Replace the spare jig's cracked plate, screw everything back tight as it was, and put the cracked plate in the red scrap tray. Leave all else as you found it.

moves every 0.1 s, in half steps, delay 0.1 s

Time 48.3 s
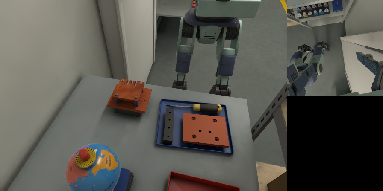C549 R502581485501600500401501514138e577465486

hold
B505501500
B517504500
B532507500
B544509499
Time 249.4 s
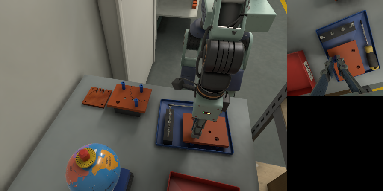C549 R536631328500600500524500597012e553503392

hold
R500502500
R500504500500500500514
R500504500
hold
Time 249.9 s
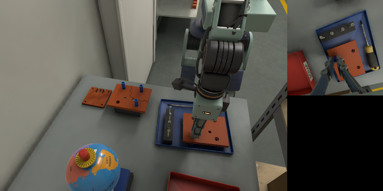C549 R536631328500600500524500597016e553503392

hold
R500498500
R500482500
R498466501
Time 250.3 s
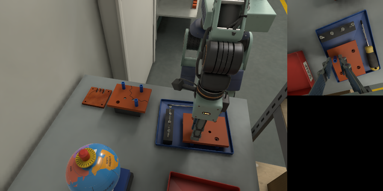C549 R536631328500600500524500597026e553502392

R487460513
R470462526
R446464545
R427468560
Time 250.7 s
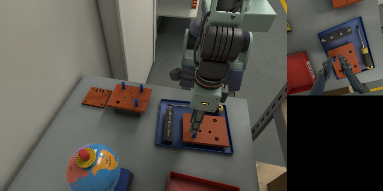C549 R531622332500600500524500597026e552496399

R418472570e464476554
R418478570e463482553
R416484571e466486547
R418486570e471490544
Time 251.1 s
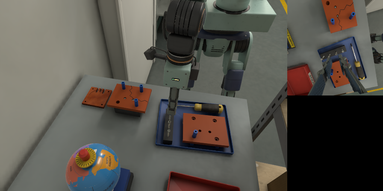C549 R514617347500600499524501597026e544492410

R416490571e469494542
R418492570e468498540
R416496571e469502538
R418500570e467508536
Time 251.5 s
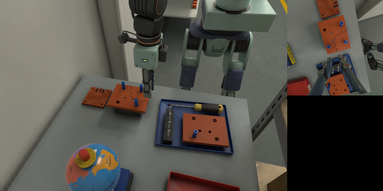C549 R496614363500600499524500597026e537491419

R421504568501500502500e468512533
R427510563
R446520545
R467524526
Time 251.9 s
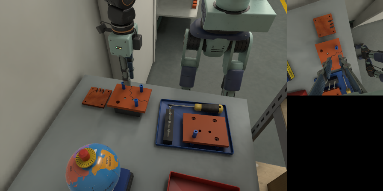C549 R479616377500600500524500597026e530495426

R484522512
R494514505
hold
hold
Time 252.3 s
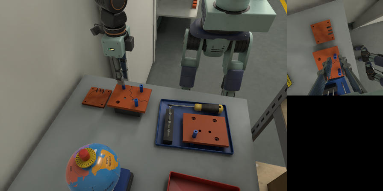C549 R476620379500600500524500597026e528497426

hold
R500506500
R500514500
R500522500
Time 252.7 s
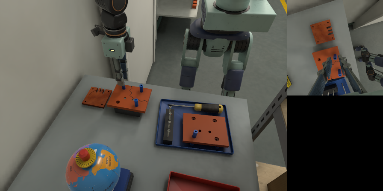C549 R476622379500600500524500597026e528497425

R499522498
R499518498
R500512500
R500508500
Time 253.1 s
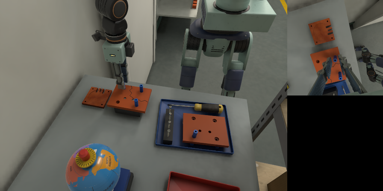C549 R476626379500600500524500597026e527499424

hold
hold
R500500500500500500474
hold
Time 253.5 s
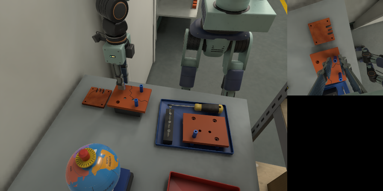C549 R476626379500600500524500597024e526500424

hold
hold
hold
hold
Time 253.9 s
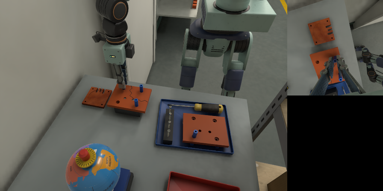C549 R476626379500600500524500597012e526500424

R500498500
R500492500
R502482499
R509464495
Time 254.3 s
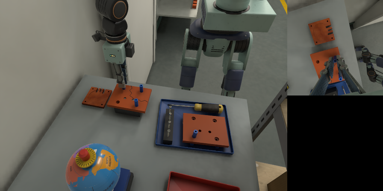C549 R476624379500600500524500597012e527499424

R524448489
R549450474
R573460463e541464493
R585476456e540470489
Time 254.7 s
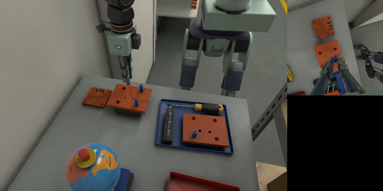C549 R486614374499600500524500597012e535491424

R590488452
R593500450
R593506450
R594514451499500498500
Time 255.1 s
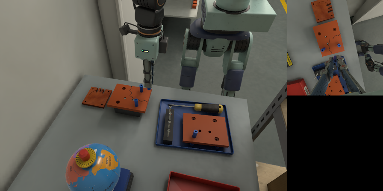C549 R506613364499600500524500597012e544487419

R592518452
R588522453
R588526453
R582532456e520514464
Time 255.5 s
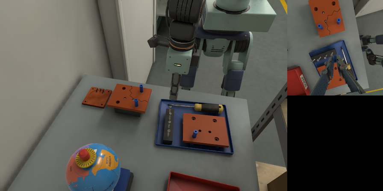C549 R526618353500600500524500597012e552487411

R575538459
R558540470
R538538480
R517526492
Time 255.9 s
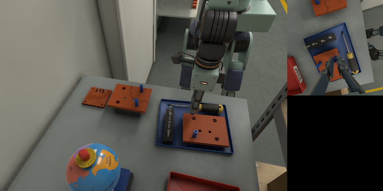C549 R538627346499600500524500597012e555491403

R505514496
R500506500
hold
hold
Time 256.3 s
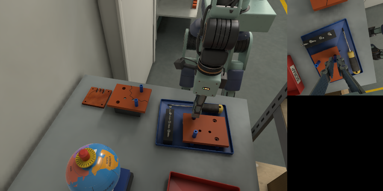C549 R539628346500600500524500597012e555492402

hold
R498504501
R498510501
R500512500
R500510500
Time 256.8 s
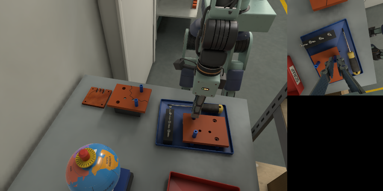C549 R539630346500600500524500597012e554493401

hold
R500502500
hold
hold
R500502500
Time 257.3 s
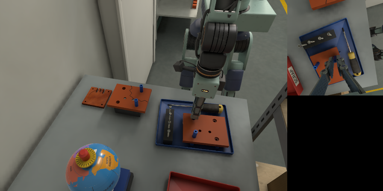C549 R539631346500600500524500597012e554493401

R500504500500500500514
hold
hold
hold
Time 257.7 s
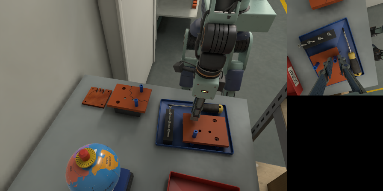C549 R539631346500600500524500597026e554494400

R500498500
R500484500
R497466500
R482456504
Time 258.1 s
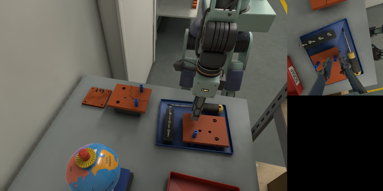C549 R539628346500600500524500597026e555492402

R465456510
R437456514
R418462519
R403468523e458502531
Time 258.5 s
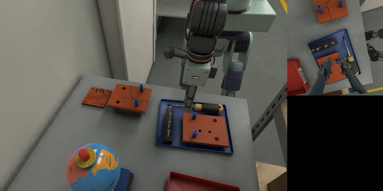C549 R526618349500600500524500597026e551489409

R403478523e455508528
R399484524
R399490524
R405500522
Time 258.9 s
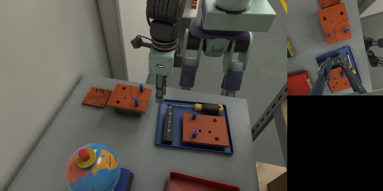C549 R504614354500600500524500597026e542492414

R415508519
R437520514
R461528508
R482524504
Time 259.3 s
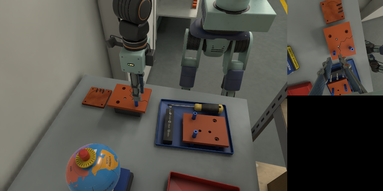C549 R490618357501600500524500597026e534498414

R494514502
hold
hold
hold
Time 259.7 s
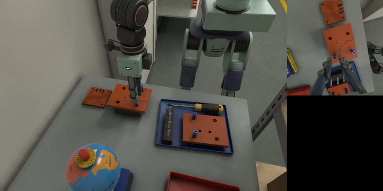C549 R489620357500600500524500597026e534499413

R499508498
R497514500
R498520501
R498522501
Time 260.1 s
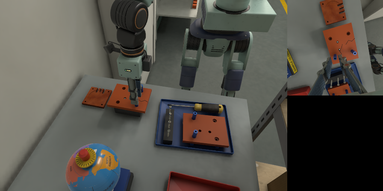C549 R489623358500600500524500597026e533500413

R500520500
R499512498
R500506500
R500502500500500500474
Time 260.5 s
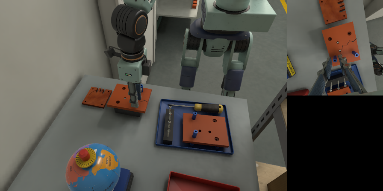C549 R489626357500600500524500597026e532502412

R500502500
hold
hold
hold
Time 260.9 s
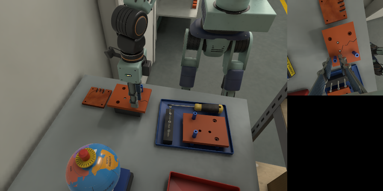C549 R489626357500600500524500597019e532502412

hold
hold
hold
R500498500
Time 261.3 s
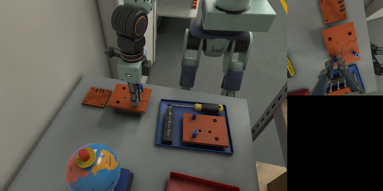C549 R489626357500600500524500597012e532502412

R500492500
R504484499e500492510
R519474492
R539466482
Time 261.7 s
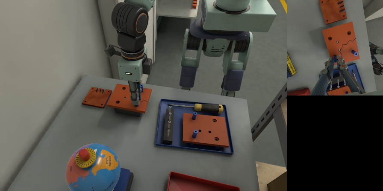C549 R490623357500600500524500597012e533500413

R570470465
R592478452
R603486449
R603494449
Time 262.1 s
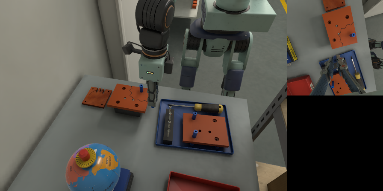C549 R509617348500600500524500597012e543494409

R603498449
R606504450e539498472
R607508448
R601514451
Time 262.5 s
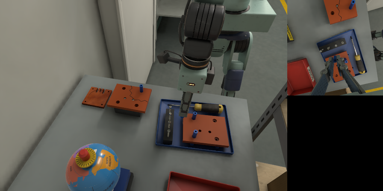C549 R532618337499600500524500597012e553493402

R603520449
R594528454499500498500
R568536467
R544538478
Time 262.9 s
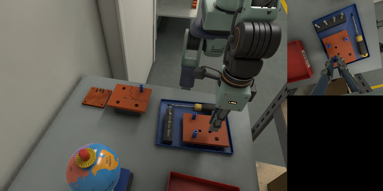C549 R551624327500600500524500597012e562497393

R520530489
R505516496
R500506500
hold
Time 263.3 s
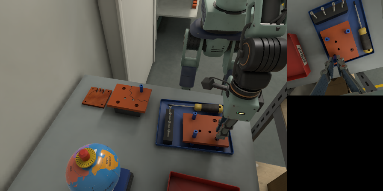C549 R554628326500600500524500597012e563500390

hold
hold
R497504500
R496508498
R496512498
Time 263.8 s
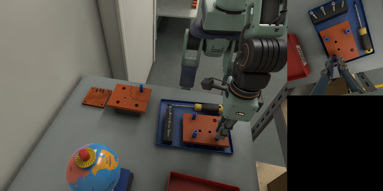C549 R554629326500600500524500597012e562500390

R499512498
hold
hold
hold
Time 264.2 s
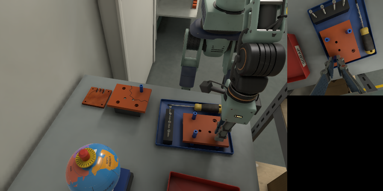C549 R554631325500600500524500597012e562501389

hold
R500502500
R500504500500500500514
hold
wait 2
